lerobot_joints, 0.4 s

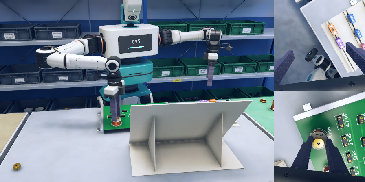R joints 90 52 -94 117 -92 86 -164, 403 -210 886, 0 1 -100, -75 66 0, 32. L joints 114 88 -104 124 -84 98 -90, 330 390 958, 0 0 -100, 80 -60 -1, 128. Torso joints 341. Base. Camera 1311 -487 1423, -85 36 -40, 39 92 0
{"right_j1.pos": 89.6, "right_j2.pos": 52.3, "right_j3.pos": -93.5, "right_j4.pos": 116.8, "right_j5.pos": -91.9, "right_j6.pos": 86.2, "right_j7.pos": -164.1, "right_grip.pos": 25, "left_j1.pos": 114.3, "left_j2.pos": 87.7, "left_j3.pos": -104.2, "left_j4.pos": 124.1, "left_j5.pos": -83.6, "left_j6.pos": 98.1, "left_j7.pos": -90.4, "left_grip.pos": 100, "t1.pos": 340.6, "forward.pos": 0.0, "left.pos": 0.0, "turn_left.pos": 0.0}

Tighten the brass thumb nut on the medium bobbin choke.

{"right_j1.pos": 89.6, "right_j2.pos": 52.2, "right_j3.pos": -93.5, "right_j4.pos": 116.6, "right_j5.pos": -91.7, "right_j6.pos": 86.3, "right_j7.pos": -167.7, "right_grip.pos": 0, "left_j1.pos": 114.3, "left_j2.pos": 87.8, "left_j3.pos": -104.2, "left_j4.pos": 124.1, "left_j5.pos": -83.7, "left_j6.pos": 98.0, "left_j7.pos": -90.5, "left_grip.pos": 100, "t1.pos": 340.6, "forward.pos": 0.0, "left.pos": 0.1, "turn_left.pos": 0.0}
